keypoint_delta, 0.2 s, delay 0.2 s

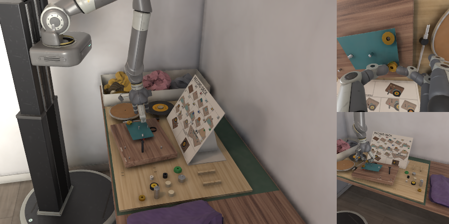R -102 863 1414, 15 99 -4, -15 7 99, 17, tips 0 -23 158, 30 100 174, 0 18 159, -30 95 176. Base. Camera 959, 2 50 87, 100 -3 0

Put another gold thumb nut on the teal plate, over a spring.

R502504523498490473504496444t500504498i500500500m500495498r500500500 B500500500
